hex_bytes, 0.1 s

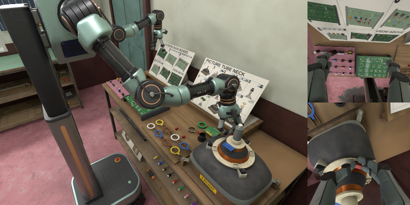R 313 564 572, 18 96 -20, 97 -14 22, 8, tips 0 -15 146, 12 5 146, -12 14 147. L 17 422 1329, 0 100 0, 53 0 -85, 126, tips 0 75 145, 12 -74 147, -12 -74 147. Base. Camera 760, -2 56 83, 100 4 0

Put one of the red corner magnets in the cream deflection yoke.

8158007FD800800800FFF800800800800800800800800800800800800800800800000800800800800800800800800800800800800
